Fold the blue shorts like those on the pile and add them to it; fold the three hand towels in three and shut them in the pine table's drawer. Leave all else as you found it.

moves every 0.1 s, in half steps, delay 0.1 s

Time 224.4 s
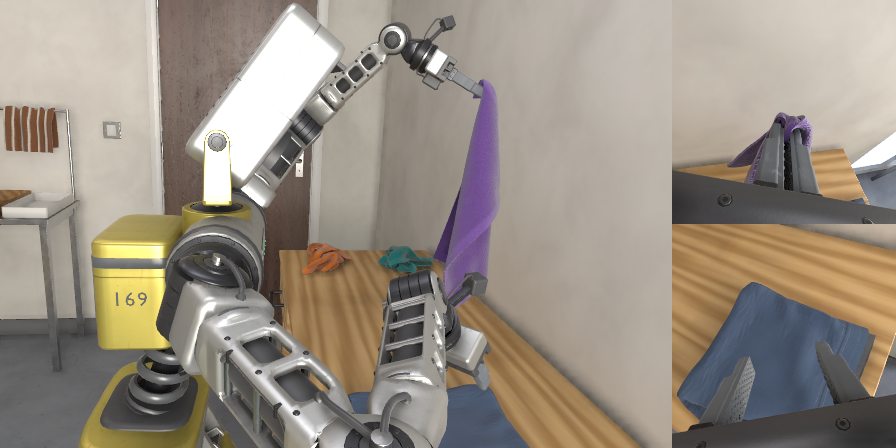C514 R554601420546574549573500431060e511570324 L578496521587547485483500401004e481520549

R500502500
hold
hold
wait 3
B500500497
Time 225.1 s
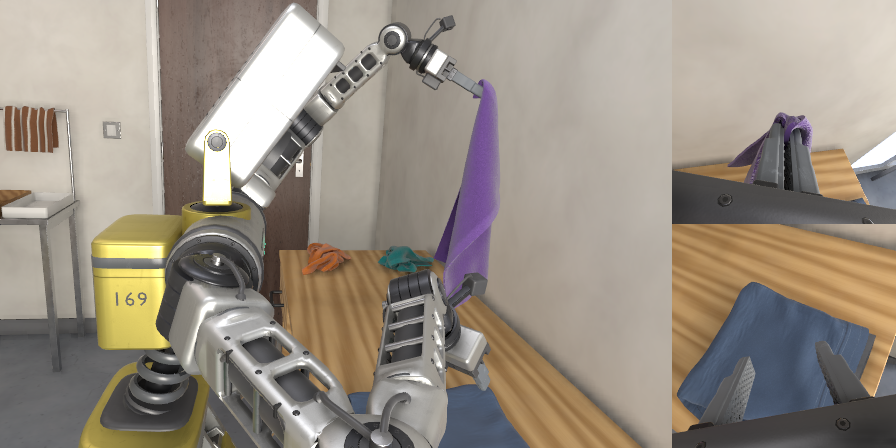C514 R554601420546574549573500432060e510570324 L578496521587547485483500401004e481520549

B500500489
B500500478
R499500497 L502500497 B500500468
B500500459
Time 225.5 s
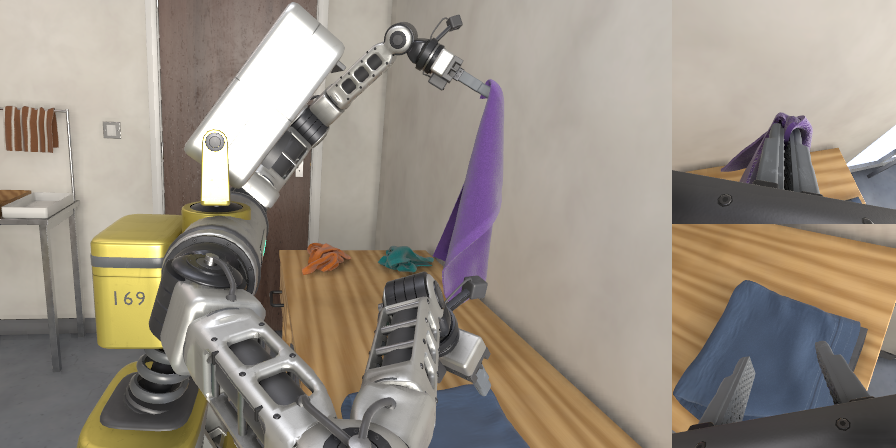C514 R552601412550574545567500426060e504570320 L584496511585547479476500403003e488520547

B500500450
B500500442
L499500497 B500500435
B500500430
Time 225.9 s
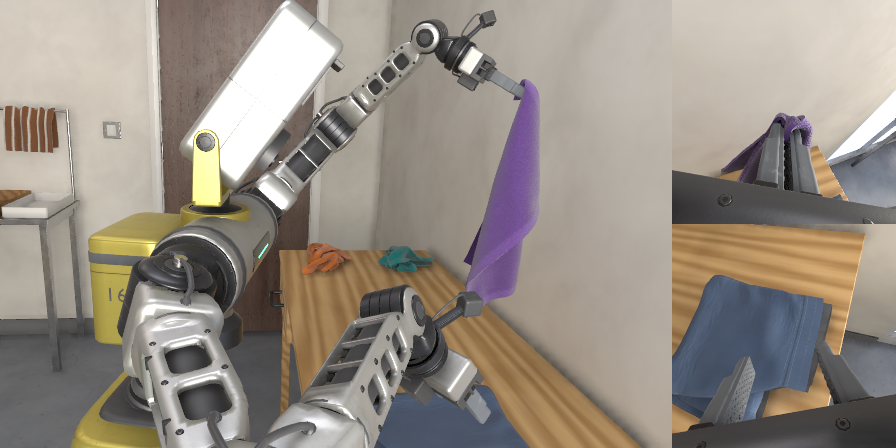C514 R547601396556574537555500417060e483570312 L594497489581547466461500408003e506520538

R499500497 B500500425
B500500422
B500500420
B500500420
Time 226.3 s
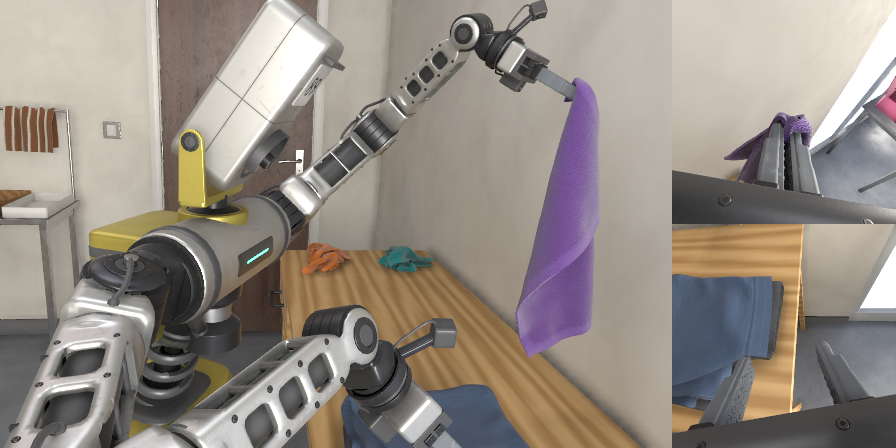C514 R535601374563574523535500406060e453570307 L602497454571547448441500419003e528520522

B500500421
B500500423
B500500426
B500500431
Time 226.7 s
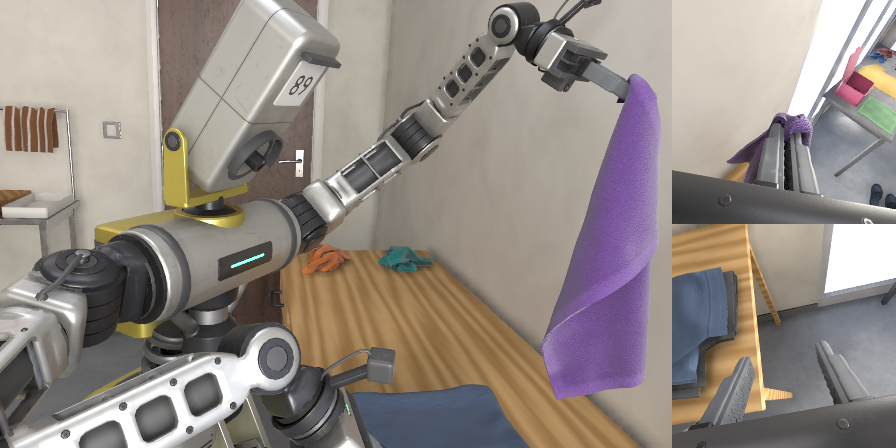C514 R518601355567574508512500401060e422570310 L602497417557547433424500435003e545520501

B500500437
B500500445
R502500501 B500500453
B500500462
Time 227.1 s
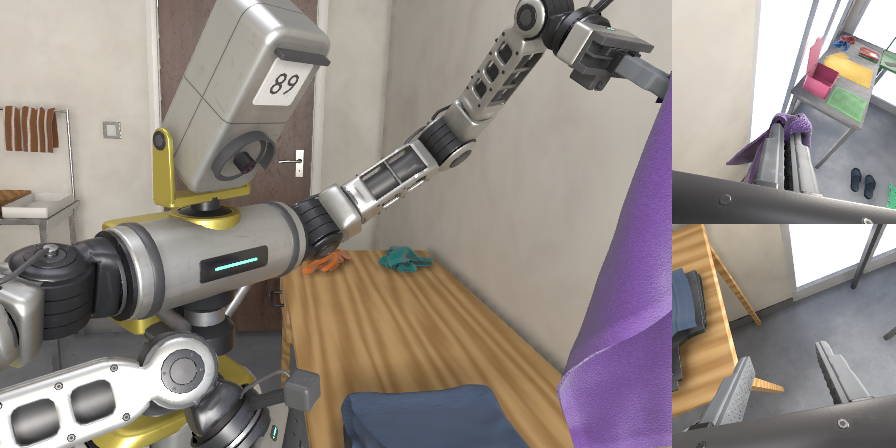C514 R503601344567574496495500400060e401570316 L596497391545547424414500449003e555520483

L501500503 B500500471
B500500481
R502500501 B500500491
L501500503 B493500491
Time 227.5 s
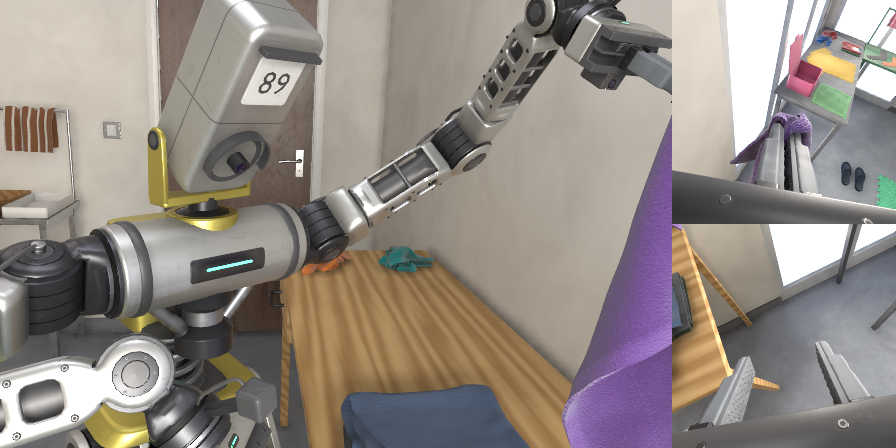C514 R497601341567574492488500401060e394570319 L593497382540547421411500455003e558520476

R502500501 B479500479
R496498502 L496496502 B464501464
B459502459
L494496501 B465501465
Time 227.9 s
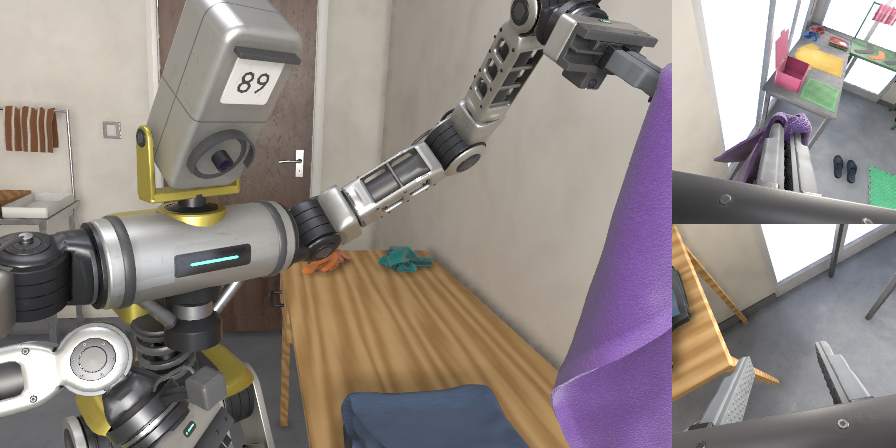C514 R480601347566574486480500402060e375570334 L579496379533547418407500463003e552520476

B480500479
B492500489
R504502498 L507504497 B494501484
L503502499 B488501468
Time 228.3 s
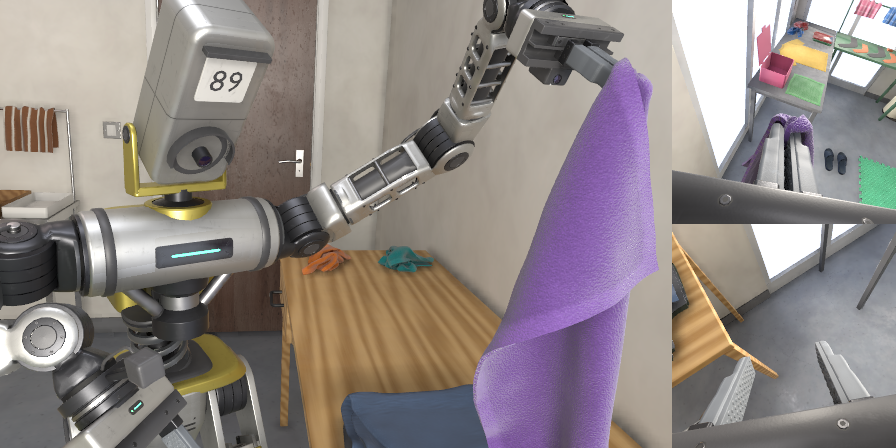C514 R471601350565574482474500403060e365570343 L572497376528547417405500468003e550520475

B479501452
R496500500 L493496500 B473501441
R496500500 L496498500 B469501433
B469502430
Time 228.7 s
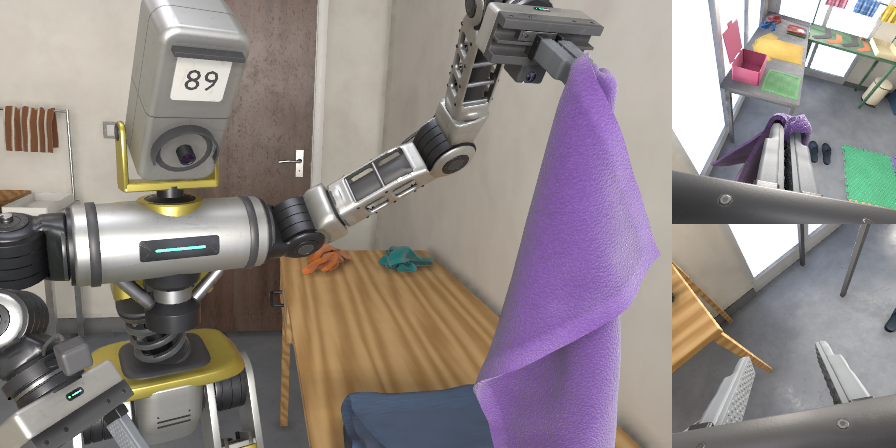C514 R447601354561574472458500409060e342570365 L551496363514547413401500485003e547520464

B469502432
B472502438
B477501448
B483501462
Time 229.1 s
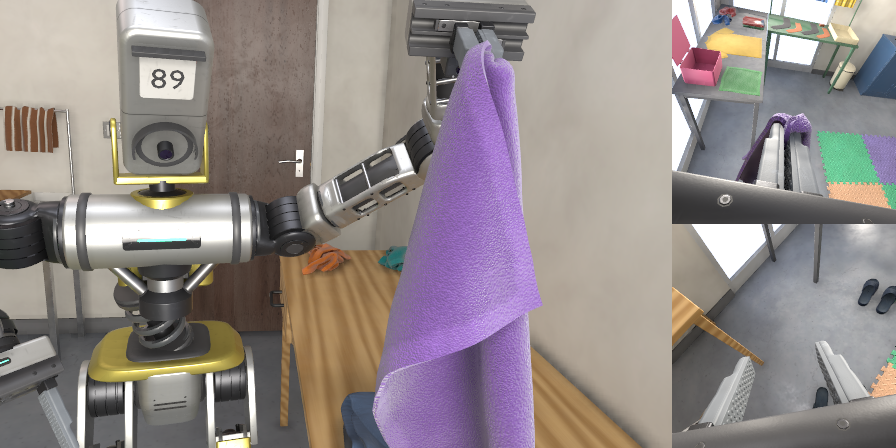C514 R421601366554574460441500419060e322570395 L524496353496547412400500505003e541520453

R503500499 L503502499 B490500478
R503500499
R504500498 L504500500
hold
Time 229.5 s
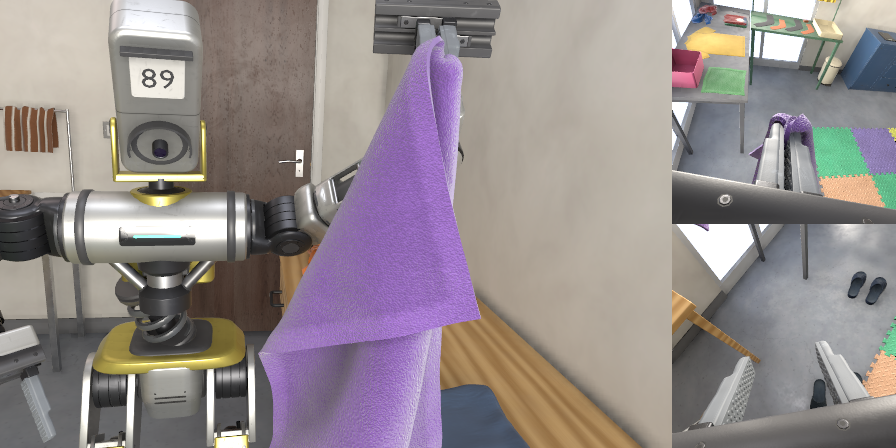C514 R419601367553574459439500421060e319570401 L522496353494547412400500507003e540520452

hold
R499500502
hold
hold
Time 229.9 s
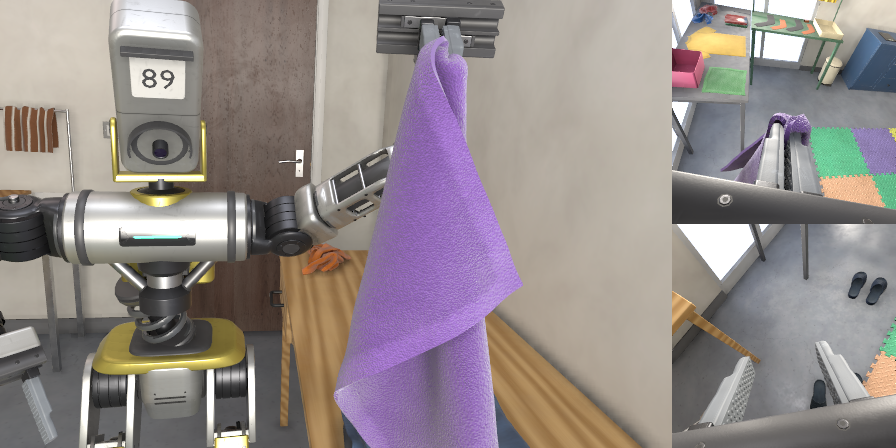C514 R419601367553574459439500421060e319570401 L522496353494547412400500507003e540520452

hold
hold
hold
hold
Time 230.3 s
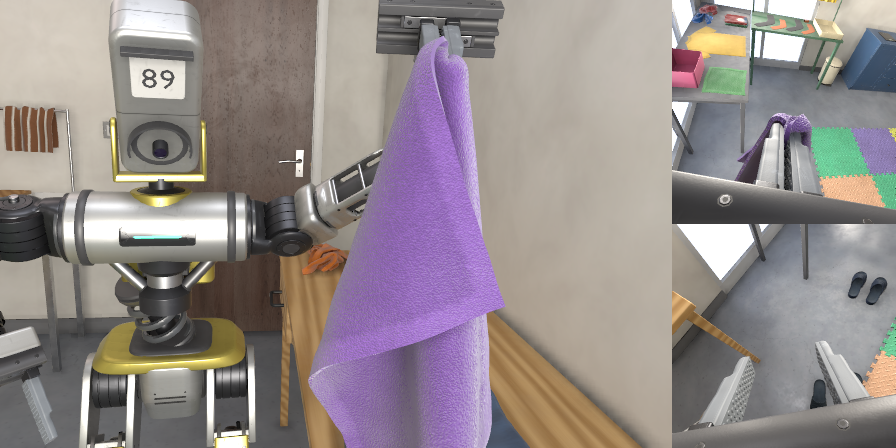C514 R419601367553574459439500421060e319570401 L522496353494547412400500507003e540520452

hold
hold
hold
hold
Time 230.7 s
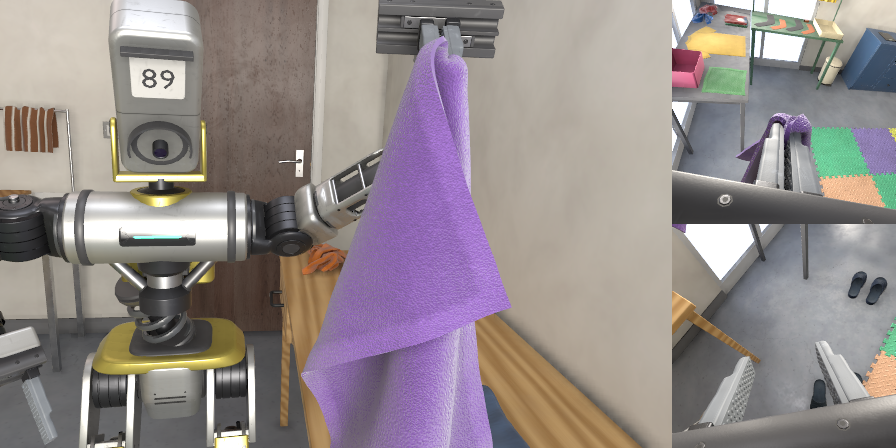C514 R419601367553574459439500421060e319570401 L522496353494547412400500507003e540520452

hold
hold
hold
hold
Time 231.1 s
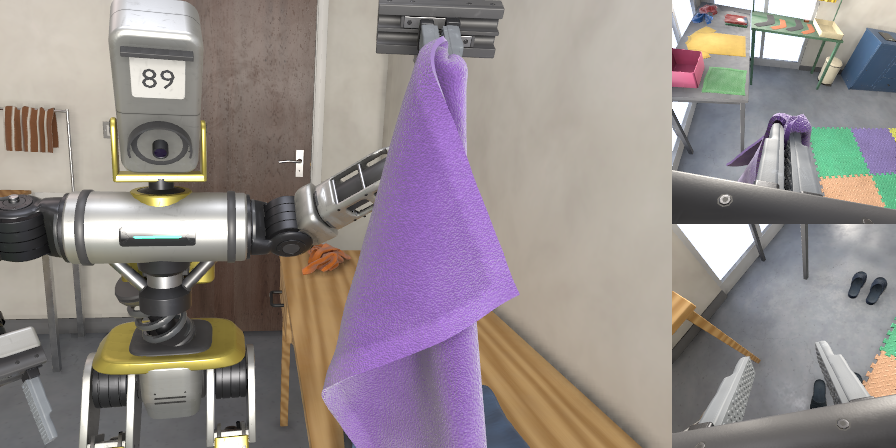C514 R419601367553574459439500421060e319570401 L522496353494547412400500507003e540520452

hold
hold
hold
hold
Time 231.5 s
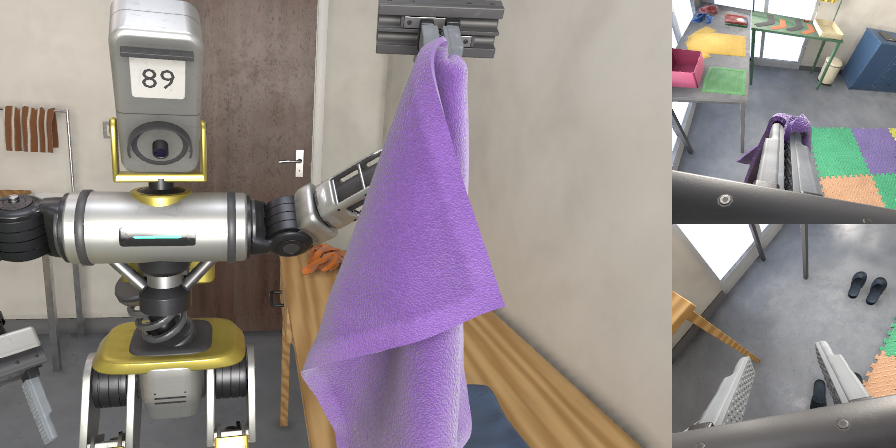C514 R419601367553574459439500421060e319570401 L522496353494547412400500507003e540520452

hold
hold
hold
hold
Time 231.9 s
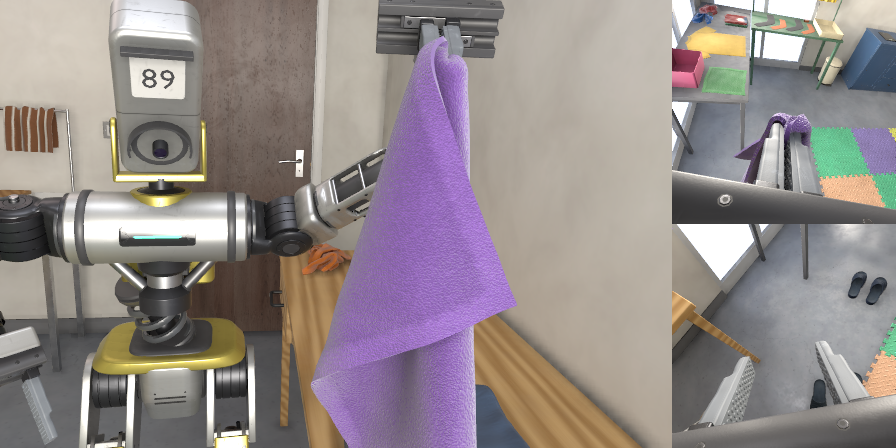C514 R419601367553574459439500421060e319570401 L522496353494547412400500507003e540520452

hold
hold
hold
hold
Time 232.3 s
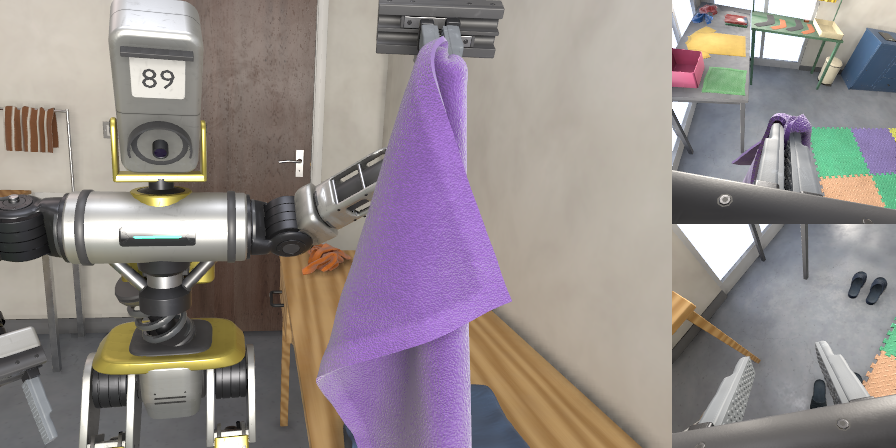C514 R419601367553574459439500421060e319570401 L522496353494547412400500507003e540520452

hold
hold
hold
hold
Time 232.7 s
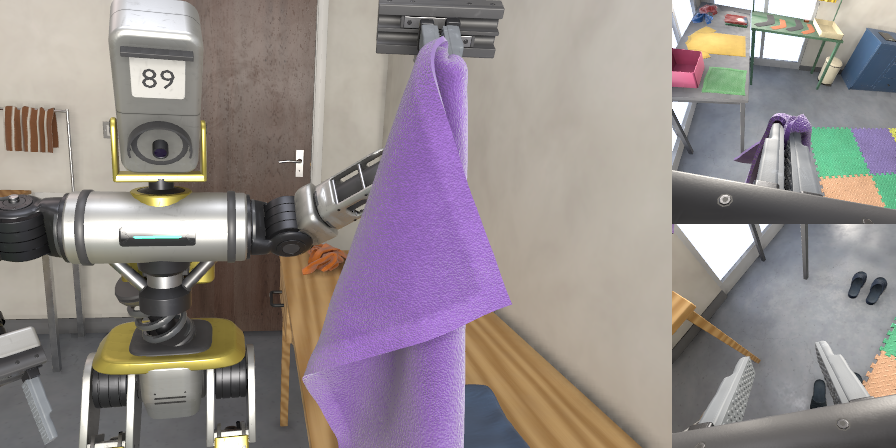C514 R419601367553574459439500421060e319570401 L522496353494547412400500507003e540520452

hold
hold
hold
hold
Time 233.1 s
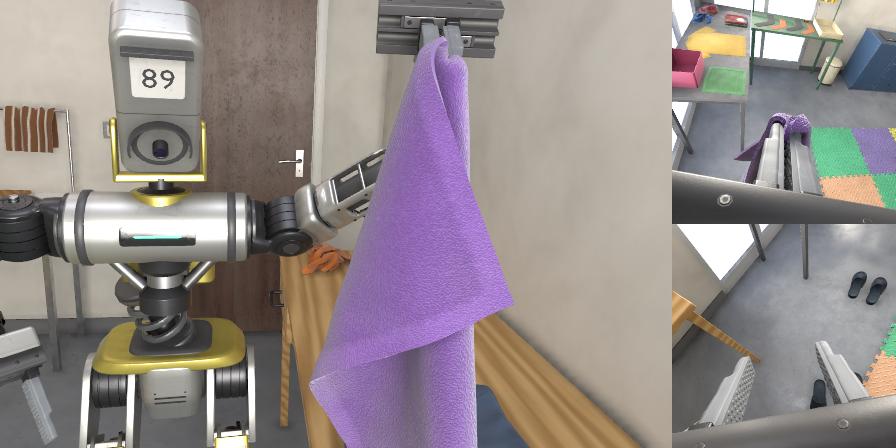C514 R419601367553574459439500421060e319570401 L522496353494547412400500507003e540520452

hold
hold
hold
hold
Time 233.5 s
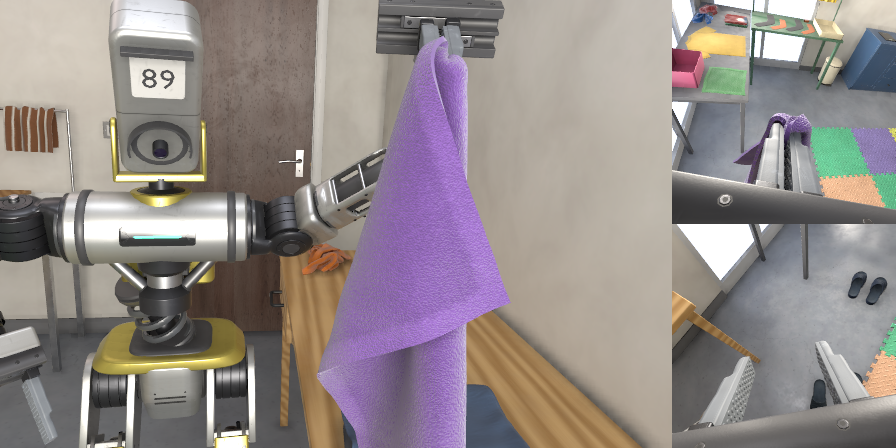C514 R419601367553574459439500421060e319570401 L522496353494547412400500507003e540520452

hold
hold
hold
hold
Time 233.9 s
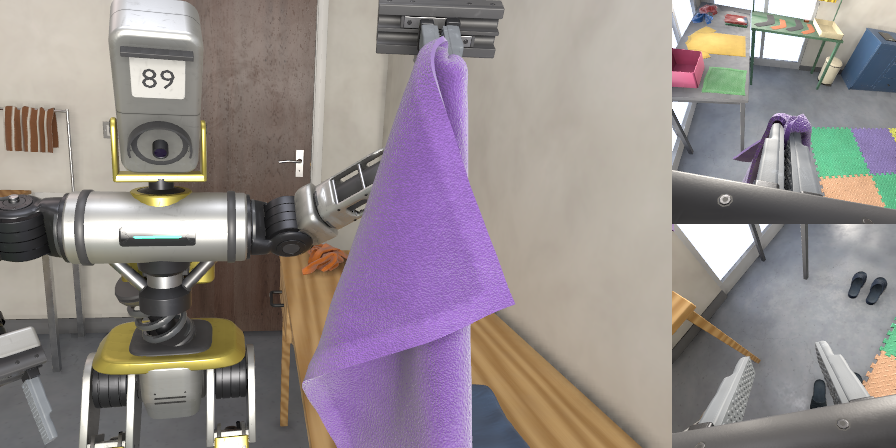C514 R419601367553574459439500421060e319570401 L522496353494547412400500507003e540520452

hold
hold
hold
hold
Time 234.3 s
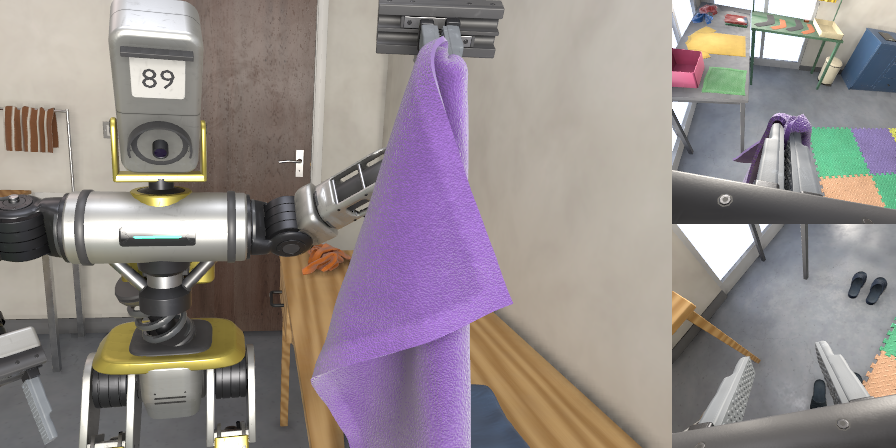C514 R419601367553574459439500421060e319570401 L522496353494547412400500507003e540520452

hold
hold
hold
B498500500
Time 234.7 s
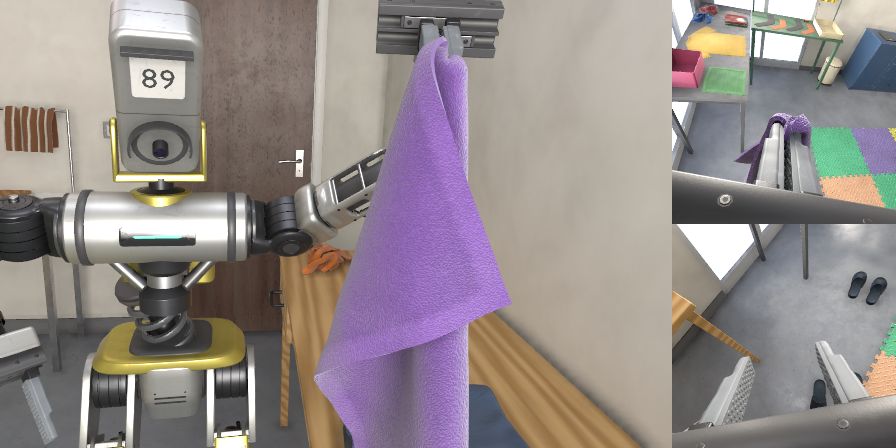C514 R419601367553574459439500421060e319570401 L522496353494547412400500507003e540520452

B491500499
B480500499
B468500498
B457500497
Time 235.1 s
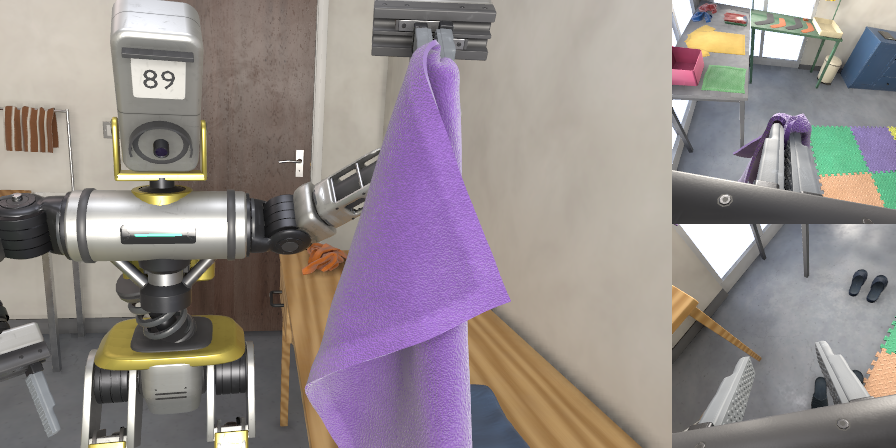C514 R417601374553574459439500421060e317570409 L520497359493547412400500508003e538520459

B449500496
B442500496
B438500495
B435501495
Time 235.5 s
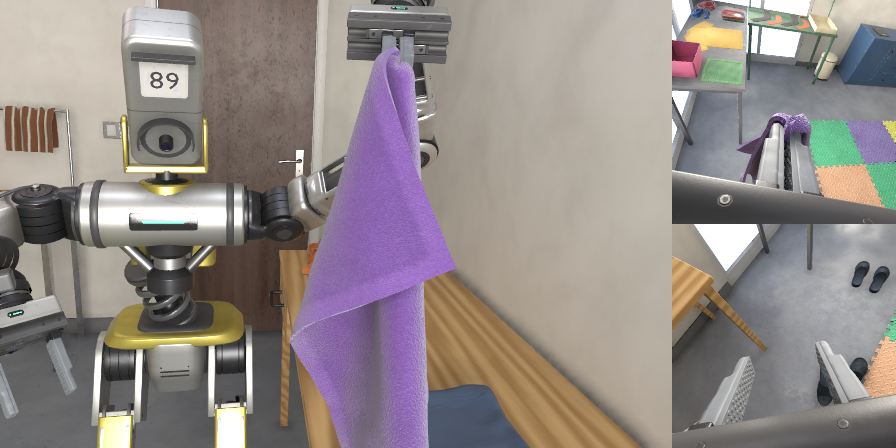C514 R409601402552574458437500422060e311570434 L512496386492547412400500509003e533520481

B434501495
B435500495
B439500495
B444500496
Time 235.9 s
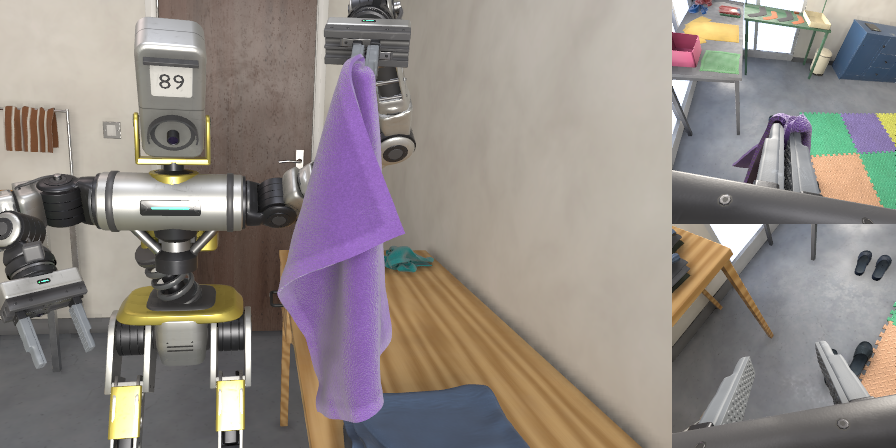C514 R403601426552574457436500423060e305570463 L506496409491547412401500510003e527520507

B452500497
B461500497
B471500498
B481500499
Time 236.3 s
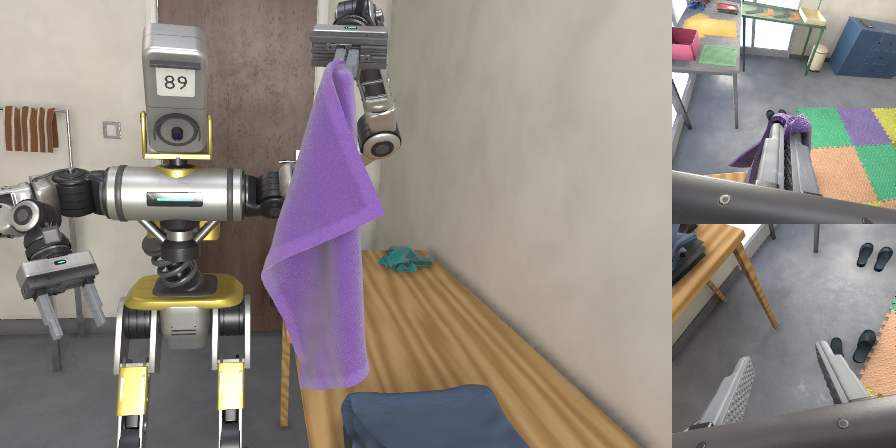C514 R399601444551574456436500423060e301570482 L502496426490547412401500511003e524520524

hold
B500500503
B502500509
B501500517
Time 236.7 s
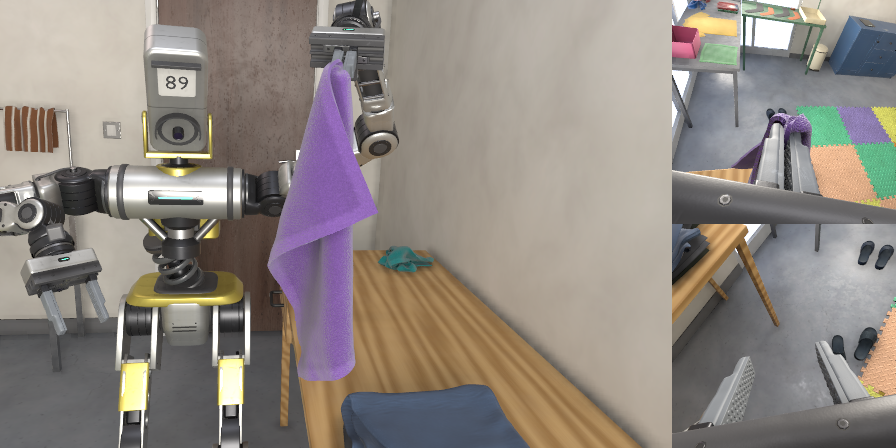C514 R400601445552574457437500423060e301570482 L503497428491547412401500510003e524520526

B501500524
L503498502 B502500531
R503500499 B503500537
L502500501 B503501544
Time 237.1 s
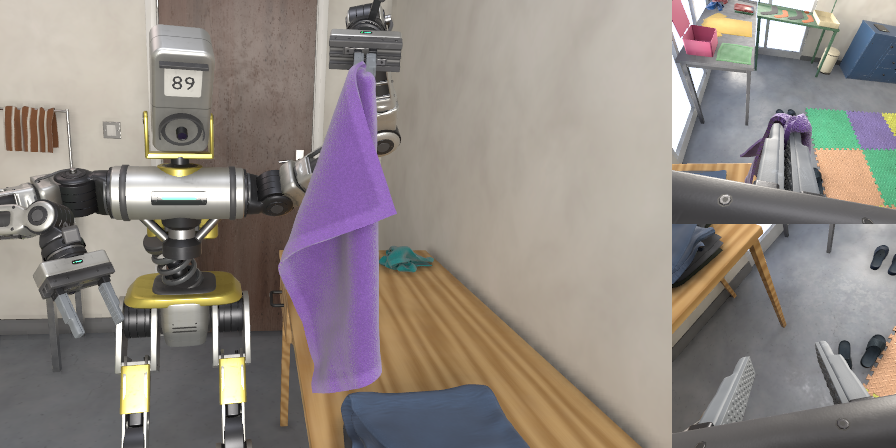C514 R410601444556574462444500417060e308570471 L514496436499547412400500502003e526520536

B504501550
L501500503 B504500555
L500500500500498500500 B505500560
B505500565
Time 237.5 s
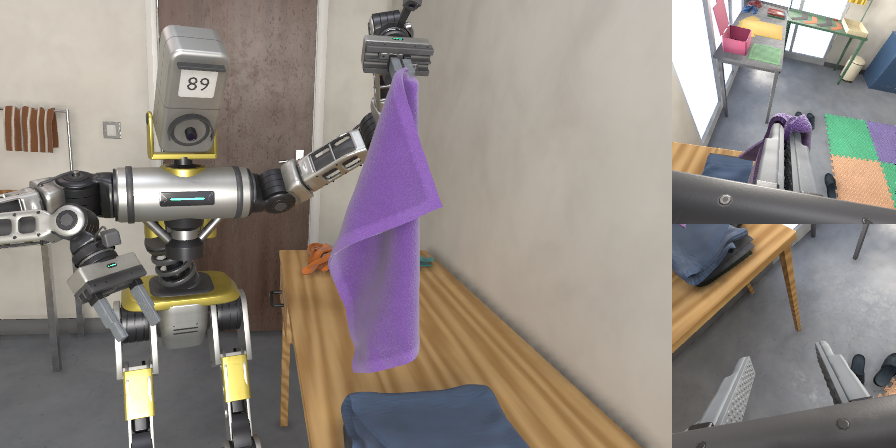C514 R431601444562574473460500408060e324570454 L535496456516547413402500482003e528520553

L502500501 B506500570
B506500574
B506501577
B506501579
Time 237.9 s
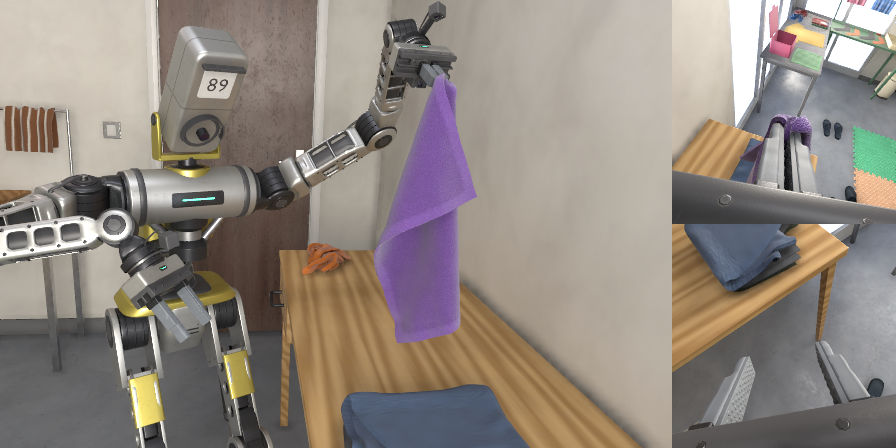C514 R453601448566574486479500402060e348570435 L552496480532547418407500464003e526520577

R502500501 B507501581
B507500583
B507500584
L499498502500498500500 B507500584
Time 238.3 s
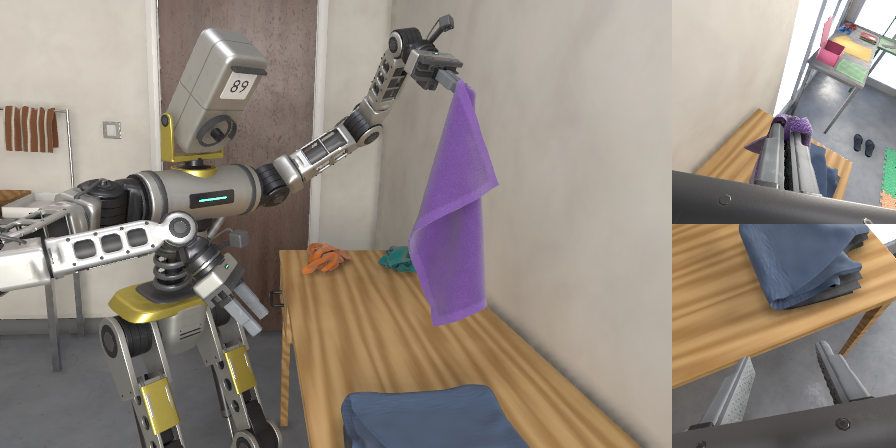C514 R479601460567574502504500400060e380570421 L567497515552547429419500442003e517520602

B507501584
B507501584
B506501582
B506500580
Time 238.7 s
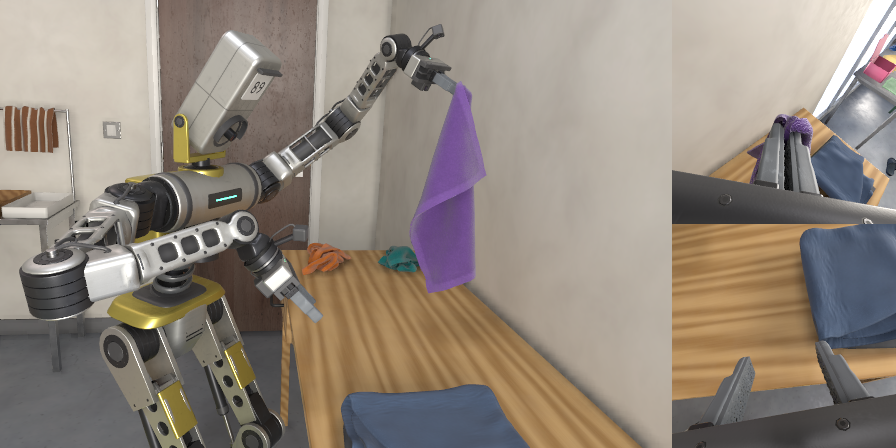C514 R501601477564574519529500404060e415570415 L572496553568547444436500423003e502520625

B506500577
L500500500 B506500575
B506501571
L500500500 B506501567
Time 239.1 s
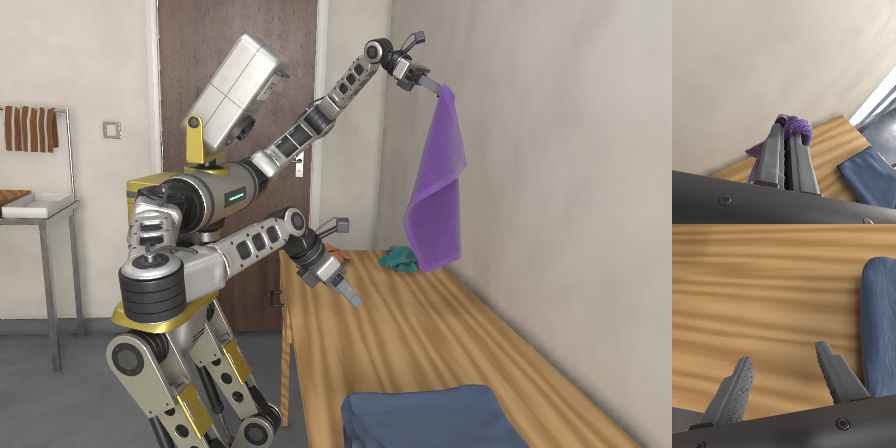C514 R516601497558574533550500413060e447570417 L568496587579547461456500410003e484520641

B505500562
B504500556
B504500551
R498500499 B504500545
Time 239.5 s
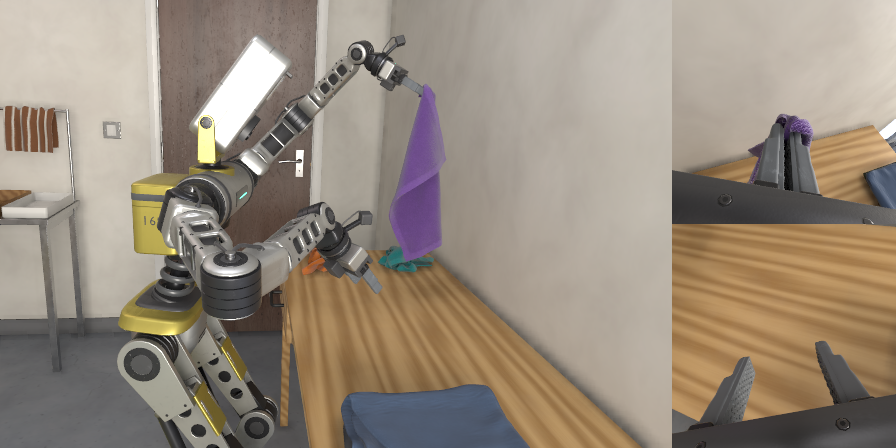C514 R525601516551574544565500424060e471570424 L560496614585547477473500404003e468520651

B503500539
R499500497 L501500498 B503500533
L501498498500500500500 B502500526
L501500498 B502500519
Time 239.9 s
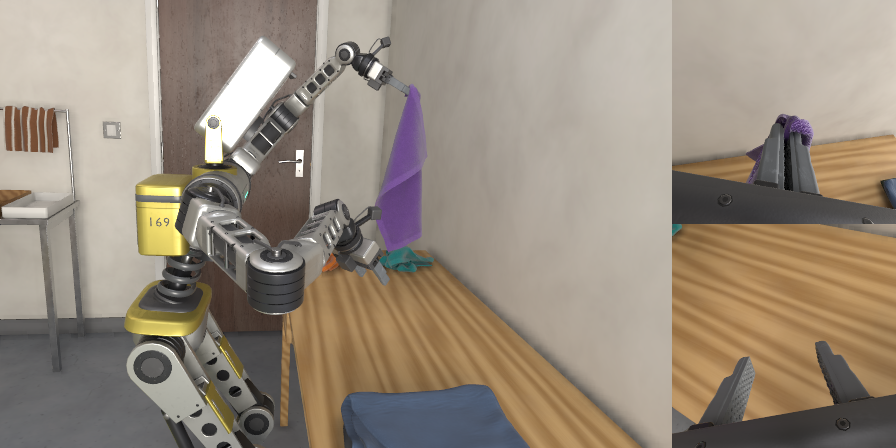C514 R528601525547574548572500430060e484570430 L554496626587547484482500402003e458520655

B501500512
L501500498 B500500506
hold
hold
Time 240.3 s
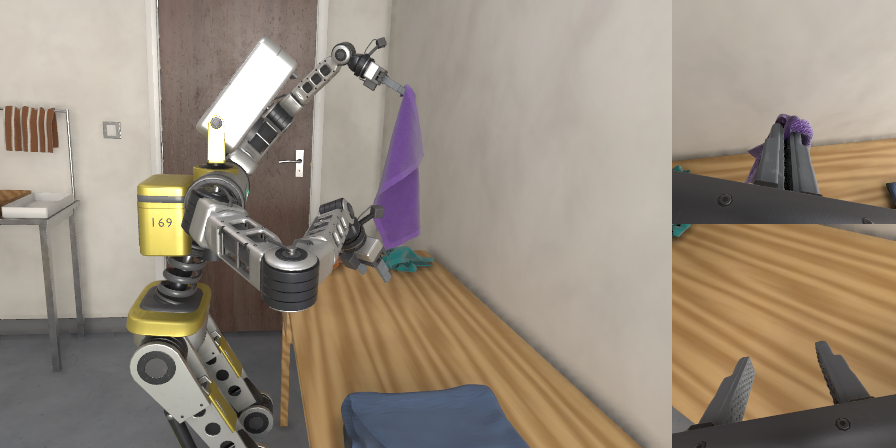C514 R529601528546574549573500432060e486570431 L553496629587547486484500401003e456520656

R501500498
hold
hold
hold
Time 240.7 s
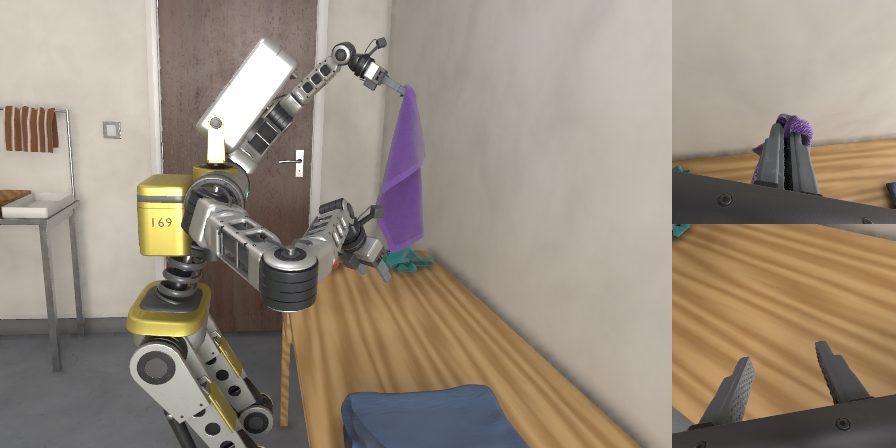C514 R529601527546574549573500432060e486570431 L553497629587547486484500401003e456520656

hold
hold
hold
hold
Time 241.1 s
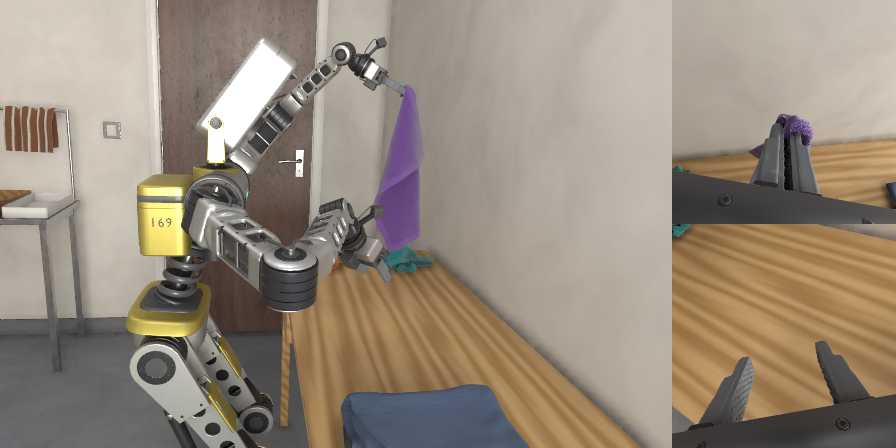C514 R529601527546574549573500432060e486570431 L553497629587547486484500401003e456520656

hold
hold
hold
hold
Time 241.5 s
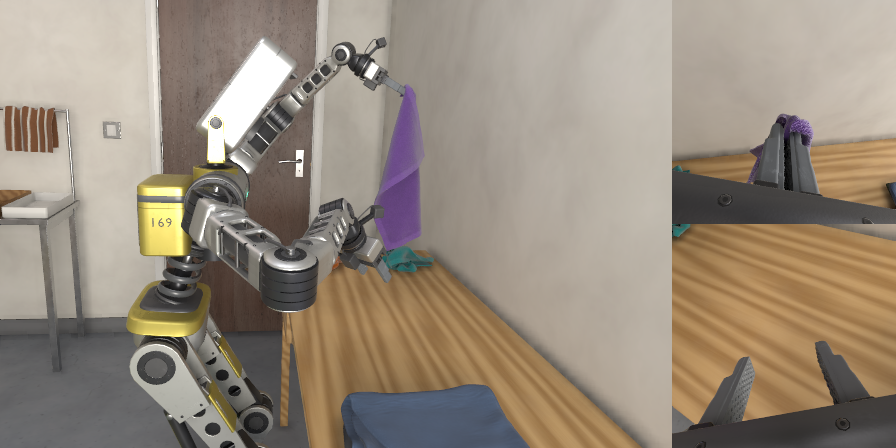C514 R529601527546574549573500432060e486570431 L553497629587547486484500401003e456520656

hold
hold
hold
hold
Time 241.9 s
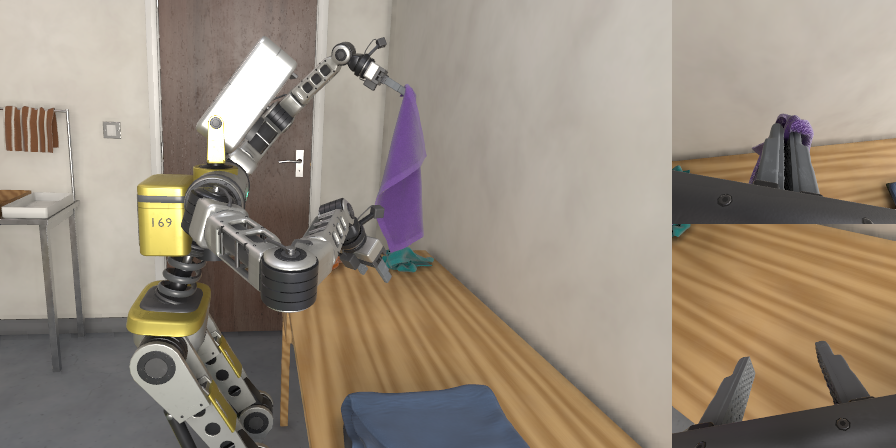C514 R529601527546574549573500432060e486570431 L553497629587547486484500401003e456520656

hold
hold
hold
hold
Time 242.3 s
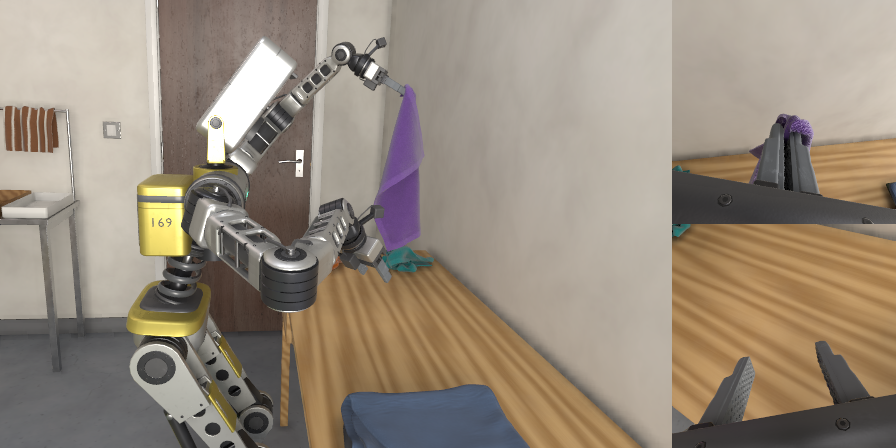C514 R529601527546574549573500432060e486570431 L553497629587547486484500401003e456520656

hold
hold
hold
hold
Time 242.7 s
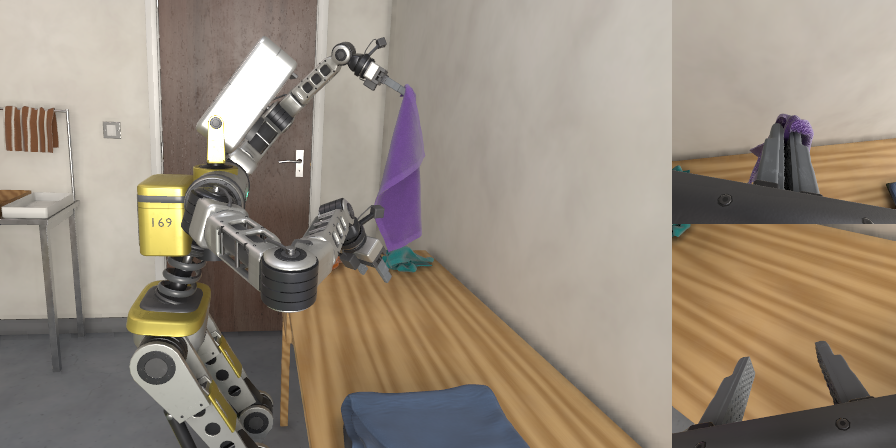C514 R529601527546574549573500432060e486570431 L553497629587547486484500401003e456520656

hold
hold
hold
hold
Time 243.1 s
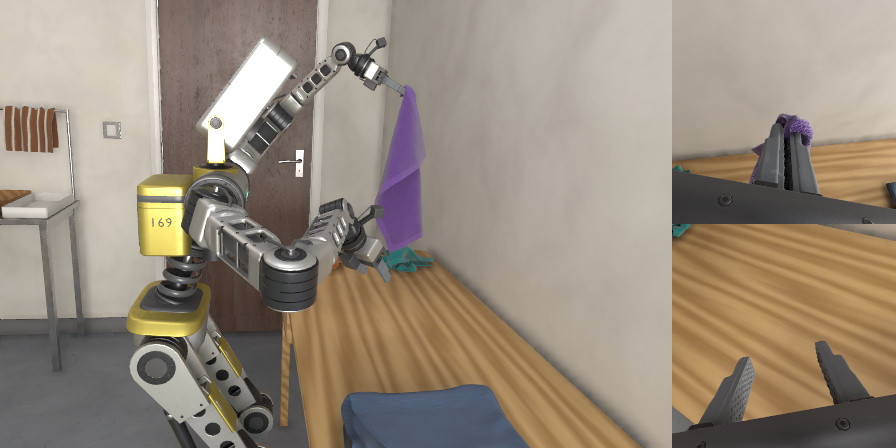C514 R529601527546574549573500432060e486570431 L553497629587547486484500401003e456520656

hold
hold
hold
hold
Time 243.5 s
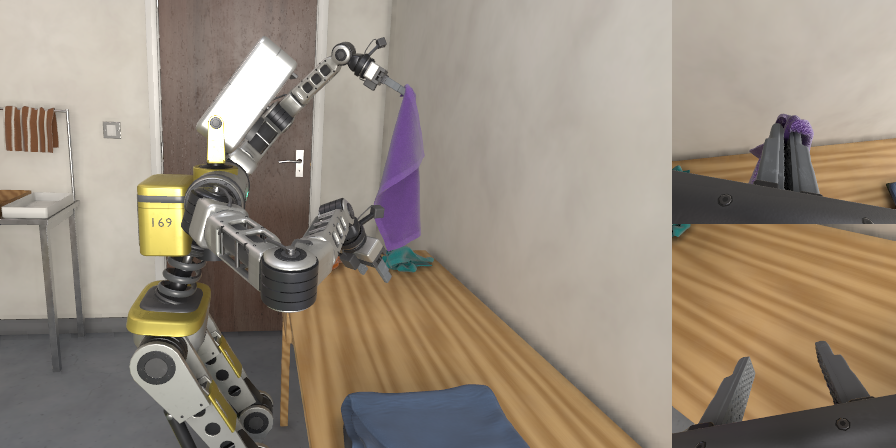C514 R529601527546574549573500432060e486570431 L553497629587547486484500401003e456520656

hold
hold
hold
hold
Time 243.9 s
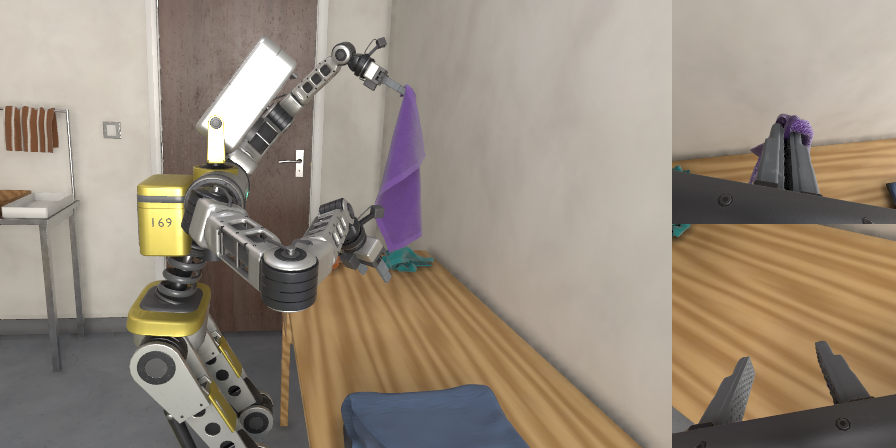C514 R529601527546574549573500432060e486570431 L553497629587547486484500401003e456520656

hold
hold
hold
hold
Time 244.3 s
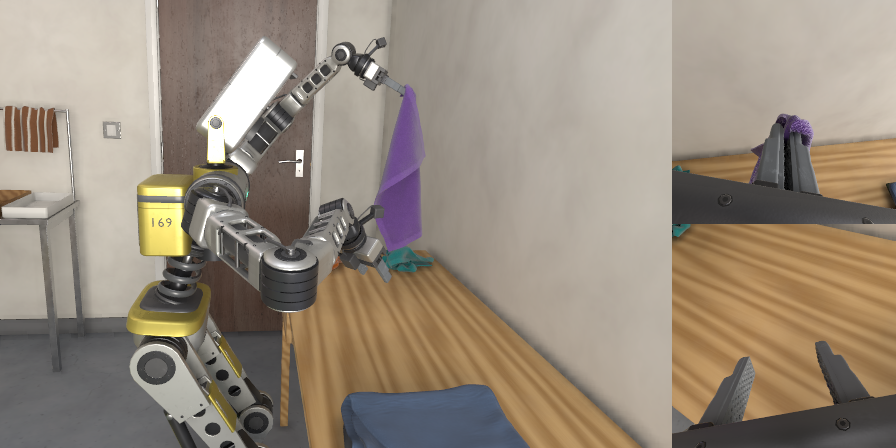C514 R529601527546574549573500432060e486570431 L553497629587547486484500401003e456520656

hold
hold
hold
hold
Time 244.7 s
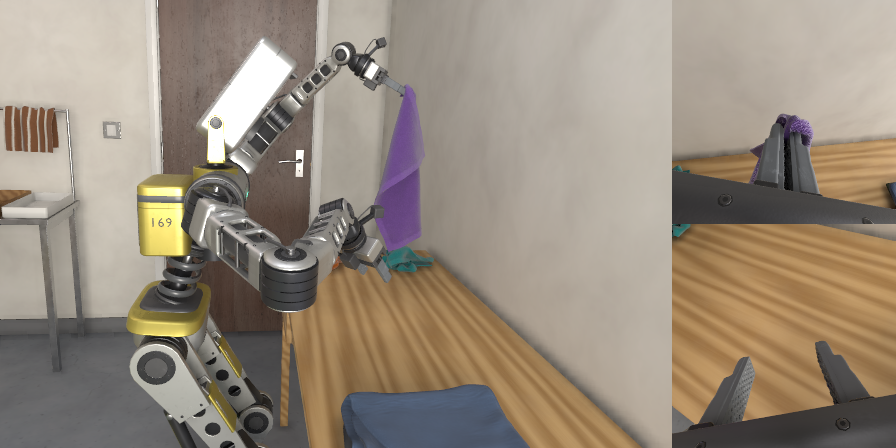C514 R529601527546574549573500432060e486570431 L553497629587547486484500401003e456520656

hold
hold
hold
hold
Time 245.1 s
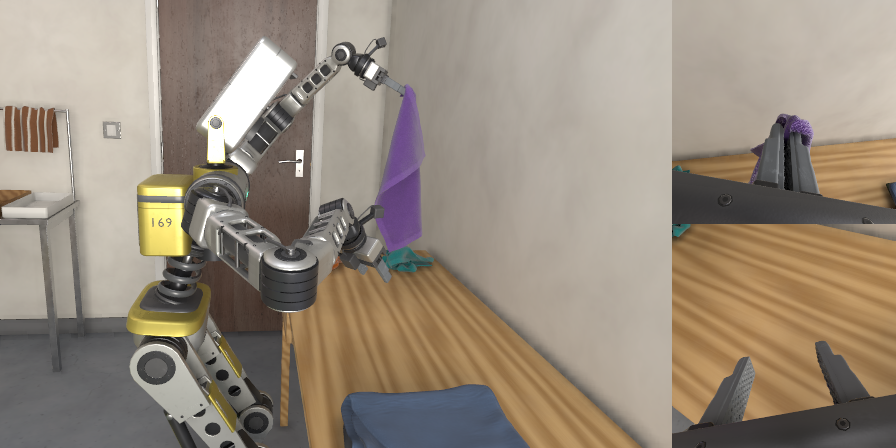C514 R529601527546574549573500432060e486570431 L553497629587547486484500401003e456520656

hold
hold
hold
hold
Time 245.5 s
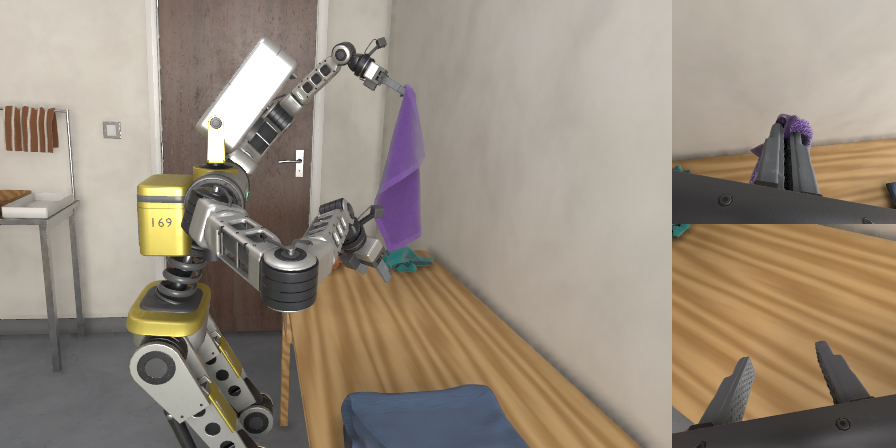C514 R529601527546574549573500432060e486570431 L553497629587547486484500401003e456520656

hold
hold
hold
hold
hold
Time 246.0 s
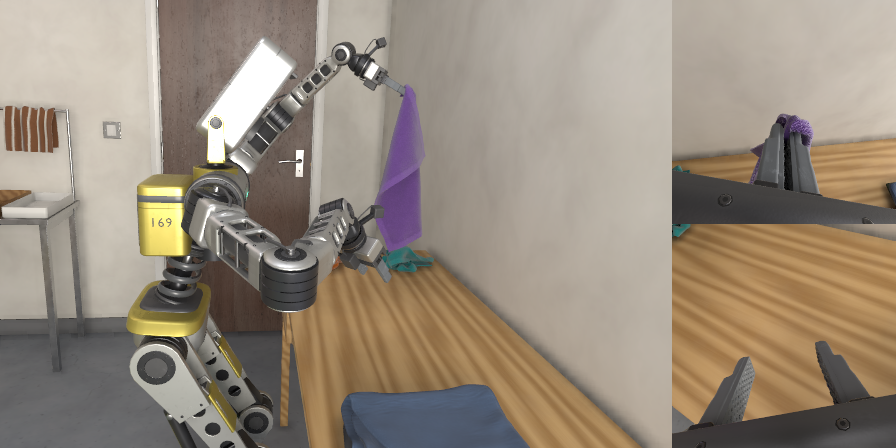C514 R529601527546574549573500432060e486570431 L553497629587547486484500401003e456520656

hold
R502498501504498498500 L496512481500502500500
R503496502506496494500 L491522461
R503494502509494494500 L490526456500502500500
R502494504509494494500 L490526456500504500500
